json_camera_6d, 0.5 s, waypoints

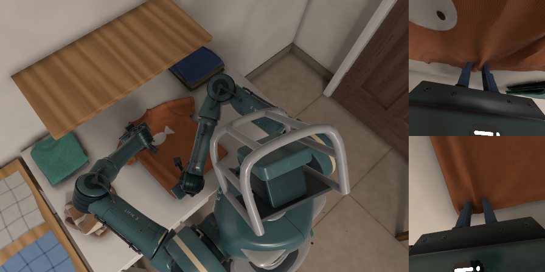R -80 188 1124, -20 21 96, 74 -60 29, 26. L -302 -11 1216, -42 -7 90, -74 61 -30, 25. Base. Camera 1891, 1 -43 -90
{"right": {"position": [-0.080, 0.188, 1.124], "rotation": [-0.640, -0.768, 0.034, 0.741, -0.604, 0.293], "gripper": 0.026}, "left": {"position": [-0.302, -0.011, 1.216], "rotation": [0.525, 0.792, 0.312, -0.739, 0.606, -0.296], "gripper": 0.025}, "base": [0.000, 0.000, 0.000]}

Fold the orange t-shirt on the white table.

{"right": {"position": [-0.079, 0.189, 1.126], "rotation": [-0.642, -0.765, 0.042, 0.740, -0.605, 0.295], "gripper": 0.021}, "left": {"position": [-0.302, -0.010, 1.220], "rotation": [0.533, 0.790, 0.302, -0.736, 0.609, -0.296], "gripper": 0.021}, "base": [0.000, 0.000, 0.000]}
